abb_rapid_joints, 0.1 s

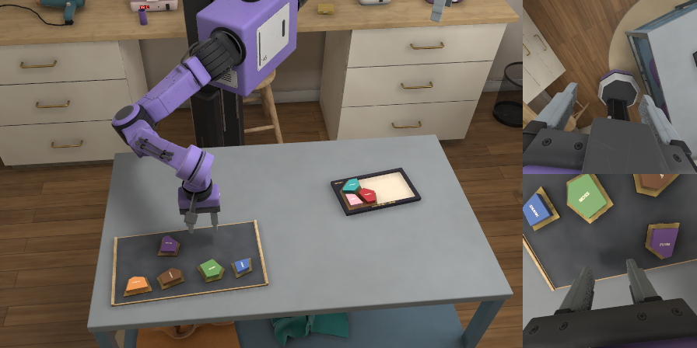R joints 130 117 69 100 23 138 -15, 279 -634 67, 1 0 -100, -81 -59 -1, 49. L joints 149 1 9 56 33 -116 46, 552 211 340, 0 0 -100, 1 -100 0, 94. Torso joints 686. Base. Camera 821 -1257 1078, -36 60 -71, 86 51 0
T_ROB_R: MoveAbsJ [129.8,117.2,68.8,99.9,23.0,137.7,-14.8], vmax, fine, tool0;
T_ROB_R: g_MoveTo 48.7;
T_ROB_L: MoveAbsJ [149.0,1.4,9.5,55.7,32.7,-116.1,46.2], vmax, fine, tool0;
T_ROB_L: g_MoveTo 94.0;
Set_torso [686.2];
Set_base [0.0,0.0,0.0];

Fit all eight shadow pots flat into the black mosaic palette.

T_ROB_R: MoveAbsJ [126.8,120.1,73.9,92.8,20.0,137.7,-16.9], vmax, fine, tool0;
